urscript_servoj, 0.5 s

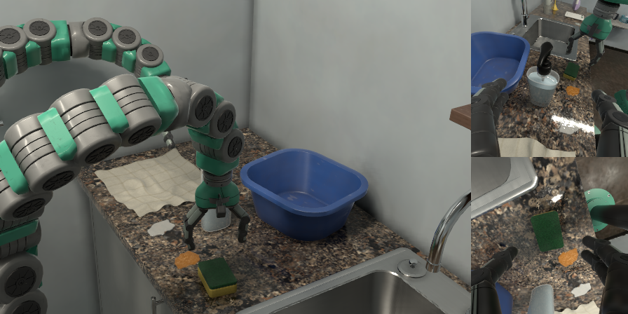R joints -9 1 19 25 -38 26 -139, 484 -275 1032, 0 0 -100, -90 43 0, 95, tips 0 -57 145, 12 55 146, -12 55 146. L joints -35 4 31 17 -7 24 17, 595 -12 1142, 5 -82 -57, -99 -12 9, 126, tips 0 72 145, 12 -70 147, -12 -70 147. Camera -150 -1174 1817, 53 71 -47, 81 -59 3
servoj([-0.1658, 0.0218, 0.3262, 0.4317, -0.6645, 0.4622, -2.4329]) # right
rq_move(63) # right
set_thumb([0.000, -0.057, 0.145]) # right
set_index([0.012, 0.055, 0.146]) # right
set_middle([-0.012, 0.055, 0.146]) # right
servoj([-0.6036, 0.0630, 0.5444, 0.3051, -0.1198, 0.4229, 0.3027]) # left
rq_move(1) # left
set_thumb([0.000, 0.072, 0.145]) # left
set_index([0.012, -0.070, 0.147]) # left
set_middle([-0.012, -0.070, 0.147]) # left

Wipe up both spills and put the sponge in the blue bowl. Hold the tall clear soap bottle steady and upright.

servoj([-0.1374, 0.0316, 0.3542, 0.4580, -0.7436, 0.4261, -2.5710]) # right
rq_move(62) # right
set_index([0.012, 0.056, 0.146]) # right
set_middle([-0.012, 0.056, 0.146]) # right
servoj([-0.5783, 0.1260, 0.5687, 0.2797, 0.0755, 0.4563, -0.0796]) # left
set_index([0.012, -0.071, 0.147]) # left
set_middle([-0.012, -0.071, 0.147]) # left
